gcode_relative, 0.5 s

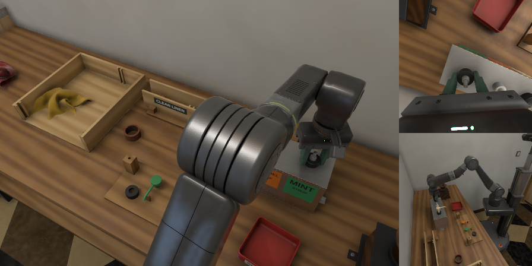R 705 75 155, 0 0 -100, -73 68 0, 37. Camera 183 -73 805, 44 48 -76, 73 -68 -1

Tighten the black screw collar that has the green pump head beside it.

G91 G1 X-0.1 Y0.0 Z0.0 A0.0 B0.0 C2.2 S48.3
